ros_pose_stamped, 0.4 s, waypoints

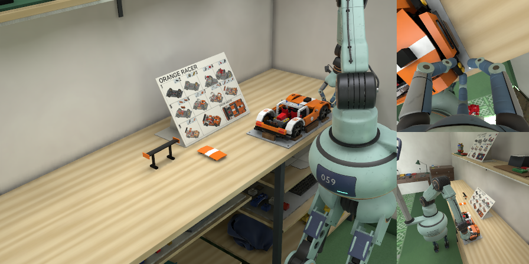R -442 -305 65, -1 -22 -98, -52 84 -18, 28, tips 0 -22 146, 16 9 146, -21 13 147. Base. Camera 1339 641 928, -63 -63 -45, -69 72 -5
pose: {position: {x: -0.4419, y: -0.3050, z: 0.0645}, orientation: {x: 0.266, y: -0.957, z: 0.106, w: 0.034}}
gripper: {position: 0.0276}
thumb: {thumb_x: 0.0000, thumb_y: -0.0222, thumb_z: 0.1463}
index: {index_x: 0.0163, index_y: 0.0094, index_z: 0.1457}
middle: {middle_x: -0.0209, middle_y: 0.0126, middle_z: 0.1466}
base: {forward: 0.0000, left: 0.0000, turn_left: 0.000}

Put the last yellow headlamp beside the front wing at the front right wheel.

pose: {position: {x: -0.4419, y: -0.3051, z: 0.0642}, orientation: {x: 0.266, y: -0.958, z: 0.105, w: 0.034}}
gripper: {position: 0.0291}
thumb: {thumb_x: 0.0000, thumb_y: -0.0232, thumb_z: 0.1465}
index: {index_x: 0.0174, index_y: 0.0109, index_z: 0.1457}
middle: {middle_x: -0.0222, middle_y: 0.0127, middle_z: 0.1465}
base: {forward: 0.0000, left: -0.0001, turn_left: 0.000}
